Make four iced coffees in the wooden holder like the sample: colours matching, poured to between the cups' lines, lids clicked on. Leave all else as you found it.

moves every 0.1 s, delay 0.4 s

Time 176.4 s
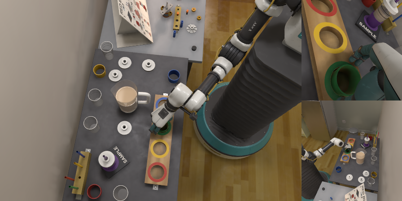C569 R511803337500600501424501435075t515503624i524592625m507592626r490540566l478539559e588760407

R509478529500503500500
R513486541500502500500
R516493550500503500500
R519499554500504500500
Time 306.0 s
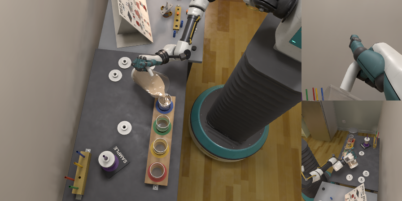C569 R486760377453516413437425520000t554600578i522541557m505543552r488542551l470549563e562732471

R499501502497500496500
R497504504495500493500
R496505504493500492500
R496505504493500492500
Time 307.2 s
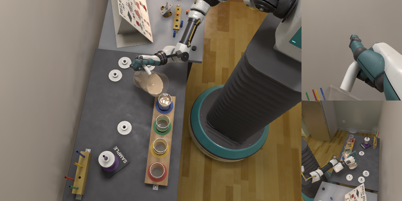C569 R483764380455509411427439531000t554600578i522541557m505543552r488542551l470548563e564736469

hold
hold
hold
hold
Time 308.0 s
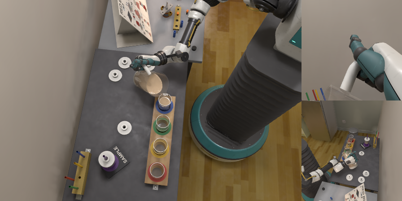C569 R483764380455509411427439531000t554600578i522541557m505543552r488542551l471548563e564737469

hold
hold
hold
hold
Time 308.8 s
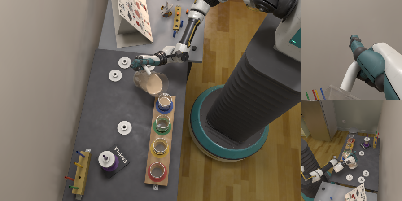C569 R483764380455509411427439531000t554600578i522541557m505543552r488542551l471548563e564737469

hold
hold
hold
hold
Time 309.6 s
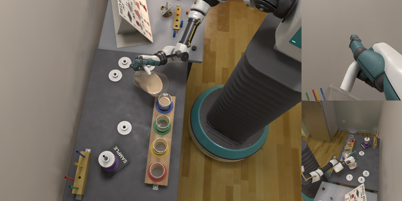C569 R483764380455509411427439531000t554600578i522541557m505543552r488542551l471548563e564737469

R500490496
R499488493501499499500
R496488488501498499500
R492491482501496499500
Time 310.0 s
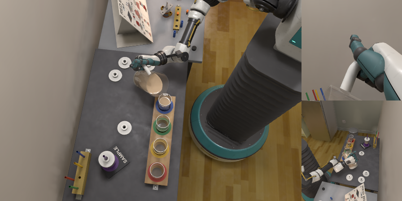C569 R483764380455509411427439531000t554600578i522541557m505543552r488542551l471548563e564737469

R488497476502495500500
R486502471502495500500
R488504468502495499500
R490502466501495499500
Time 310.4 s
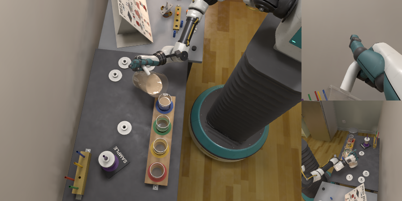C569 R482761377456508410426439530000t554600578i522541557m505543552r488542551l471548563e562735469

R495500466r500501498
R499498467502498500500
R504497472
R507498479502499500500
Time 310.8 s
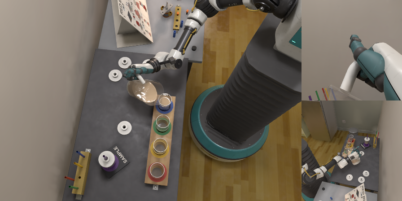C569 R477762366463509408425439524000t554600578i522541557m505543552r488542551l471548563e563743460

R508499486502499500500
R507499490
R505497494503499501500
R504496496504499502500l500500499
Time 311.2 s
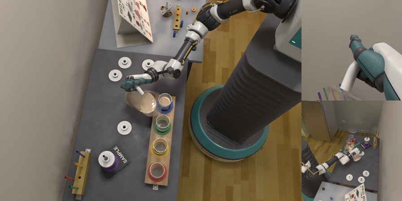C569 R476762354465509407425438522000t554600578i522541557m505543552r488542550l471548563e565751448

R503494497504499503500
R503495497505500503500
R504494496505500504500
R504494496505500504500
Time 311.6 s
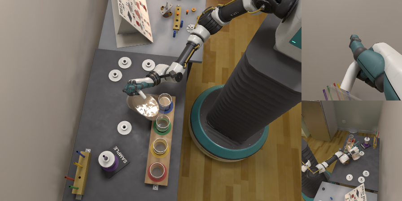C569 R479762350466510406426436520000t554600578i522541557m505543552r488542550l471548563e567753445

R504495496505500504500
R503495496504500503500
R503495497504499502500
R503496498503499502500
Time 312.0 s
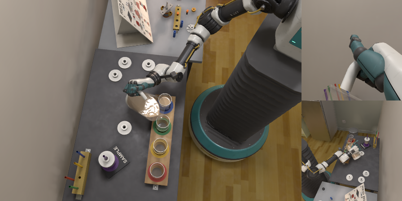C569 R480761349466513407430431516000t554600578i522541557m505543552r488542550l471548562e567753445

R502496499503500501500
R502497499503500501500
hold
hold
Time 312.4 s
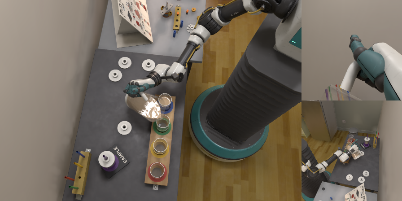C569 R481760347466515407433427513000t554600578i522541557m505543552r488542550l471548562e567754444

R501498500502500500500
R501497500
R501497500502500501500
hold
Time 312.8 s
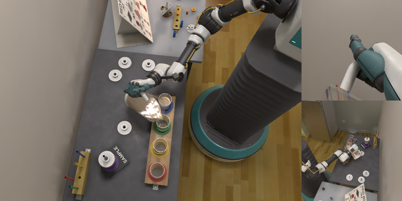C569 R481760347465516407434426512000t554600578i522541557m505543552r488542550l471548562e567753445

R502498499502500500500
R502497499502500500500
hold
R501497500503500500500
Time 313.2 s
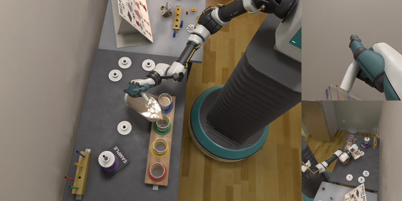C569 R481760347465516408435425511000t554600578i522541557m505543552r488542550l471548562e567753445

hold
R501497499502500501500
hold
hold
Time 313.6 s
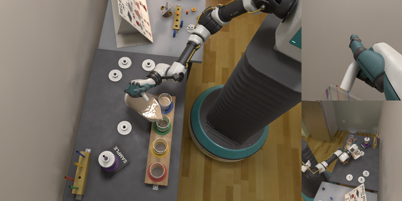C569 R481760347465516408436424511000t554600578i522541557m505543552r488542550l471548562e567753445

R502497500502500500500
hold
hold
R501497499502500500500
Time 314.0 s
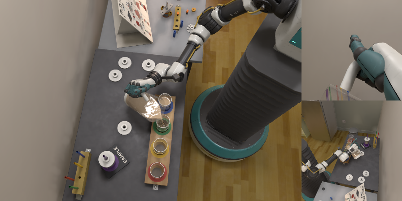C569 R481759347465517408437423510000t554600578i522541557m505543552r488542550l471548562e567753445

R501497499
R501497499502500500500
R501498500502500500500
R501498500
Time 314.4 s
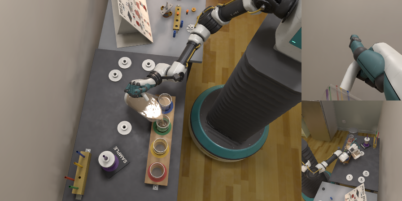C569 R482759347465517408437423510000t554600578i522541557m505543552r488542550l471548562e567753445

hold
hold
hold
hold
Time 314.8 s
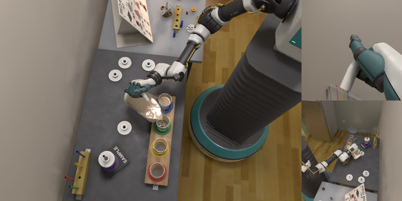C569 R482759347465518408438422509000t554600578i522541557m505543552r488542550l471548562e567753445

hold
hold
hold
hold
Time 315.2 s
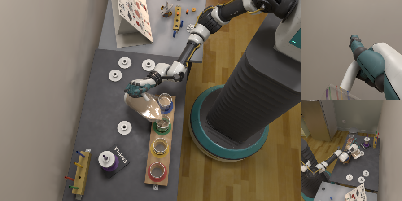C569 R482759347465518408438422509000t554600578i522541557m505543552r488542550l471548562e567753445

hold
hold
hold
hold
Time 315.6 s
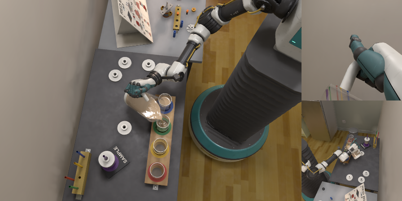C569 R482759347465518408438422509000t554600578i522541557m505543552r488542550l471548562e567753445

hold
hold
hold
hold
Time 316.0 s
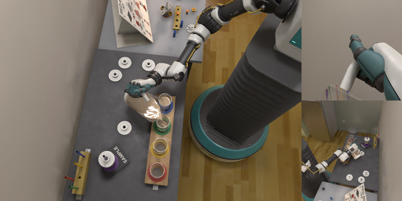C569 R482759347465518408438422509000t554600578i522541557m505543552r488542550l471548562e567753445

hold
hold
hold
hold
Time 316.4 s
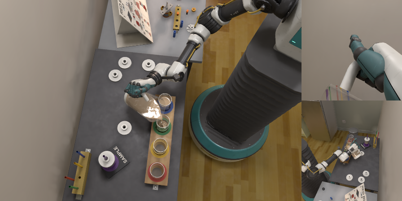C569 R482759347465518408438422509000t554600578i522541557m505543552r488542550l471548562e567753445

R501497500502500501500
R502497500503500501500
R502498500503500501500
R502498500503500501500
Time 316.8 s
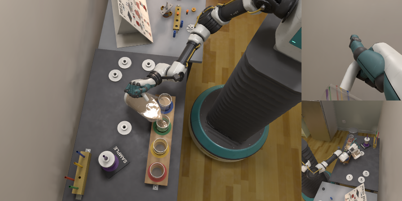C569 R482759347465518408438422509000t554600578i522541557m505543552r488542550l471548562e567753445

hold
R502498499502500501500
hold
R502497499502500501500
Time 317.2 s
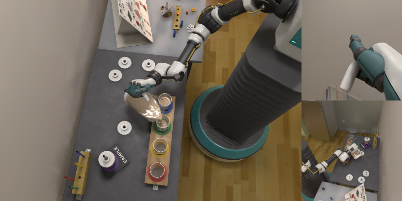C569 R482759347464518408439421508000t554600578i522541557m505543552r488542550l471548562e566753446

hold
hold
R501498500502500500500
hold
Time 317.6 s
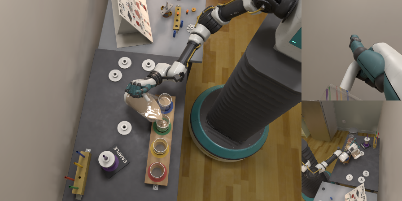C569 R482759346464519409440420508000t554600578i522541557m505543552r488542550l471548562e567753445

R502497499502500500500
R502497499502500500500
hold
hold
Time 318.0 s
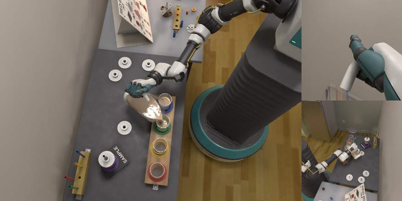C569 R482759346464519409441420507000t554600578i522541557m505543552r488542550l471548562e567753445

hold
hold
hold
hold
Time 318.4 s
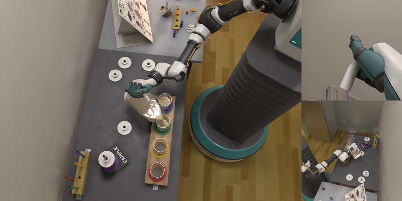C569 R483758346464519409441420507000t554600578i522541557m505543552r488542550l471548562e567753446

hold
hold
hold
hold
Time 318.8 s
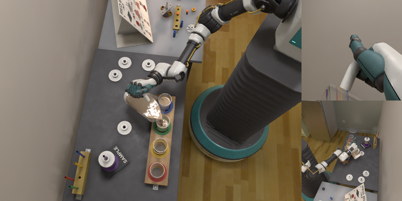C569 R483759346464519409441420507000t554600578i522541557m505543552r488542550l471548562e567753446

hold
R501498500502500500500
R501497499502500501500
R502497499
